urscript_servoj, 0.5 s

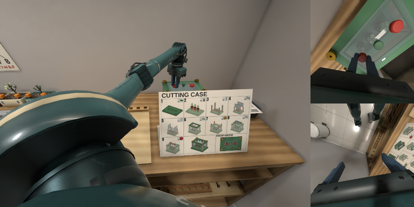R joints 131 39 -94 114 -52 97 -104, 330 -125 383, 0 0 -100, 0 100 0, 110. L joints 78 43 -51 37 -120 100 -15, 572 509 173, 0 0 -100, -5 -100 0, 24. Torso joints 480. Base. Head 53 38. Camera 82 69 540, 47 62 -62, 80 -61 0
servoj([2.2836, 0.6820, -1.6343, 1.9818, -0.9069, 1.7011, -1.8146]) # right
rq_move(0) # right
servoj([1.3607, 0.7557, -0.8958, 0.6437, -2.0875, 1.7467, -0.2569]) # left
rq_move(200) # left
set_torso([0.480])
set_base([0.000, 0.000, 0.0000])
set_head([0.9199, 0.6707])

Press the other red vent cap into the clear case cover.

servoj([2.2831, 0.6817, -1.6347, 1.9824, -0.9078, 1.7002, -1.8144]) # right
servoj([1.3624, 0.7482, -0.8974, 0.6199, -2.0881, 1.7359, -0.2699]) # left
rq_move(255) # left
set_base([0.000, 0.000, 0.0001])
